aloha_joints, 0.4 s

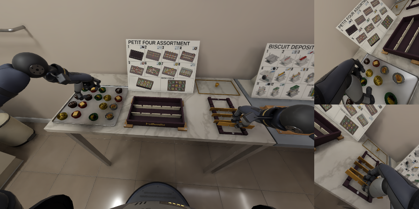R joints 73 94 -79 138 57 -60 54, 409 -340 59, 1 0 -100, 100 -1 1, 0, tips 15 39 124, 23 53 125, 5 52 125, -10 41 60, -21 39 54. L joints 62 76 -50 112 84 -67 7, 510 331 122, 0 0 -100, -89 45 0, 29, tips 16 -16 107, 16 -77 108, 6 -44 74, -10 -40 66, -21 -39 60. Torso joints 625. Base. Head 2 48. Camera 128 3 485, 67 3 -74, 4 -100 0
[1.088, 1.319, -0.880, 1.951, 1.461, -1.177, 0.130, 0.30, 0.016, -0.016, 0.107, 0.016, -0.077, 0.108, 0.006, -0.044, 0.074, -0.010, -0.040, 0.066, -0.021, -0.039, 0.060, 1.269, 1.638, -1.371, 2.409, 0.994, -1.056, 0.941, 0.00, 0.015, 0.039, 0.124, 0.023, 0.053, 0.125, 0.005, 0.052, 0.125, -0.010, 0.041, 0.060, -0.021, 0.039, 0.054, 0.625, 0.000, 0.000, 0.000, 0.039, 0.837]

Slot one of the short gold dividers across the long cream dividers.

[1.088, 1.319, -0.880, 1.951, 1.461, -1.176, 0.129, 0.30, 0.016, -0.016, 0.107, 0.016, -0.077, 0.108, 0.006, -0.043, 0.073, -0.010, -0.040, 0.066, -0.021, -0.039, 0.060, 1.305, 1.439, -1.283, 2.401, 1.118, -1.118, 0.806, 0.00, 0.017, 0.055, 0.118, 0.021, 0.044, 0.122, 0.005, 0.044, 0.121, -0.010, 0.041, 0.057, -0.021, 0.041, 0.052, 0.625, 0.000, 0.000, 0.000, 0.039, 0.837]
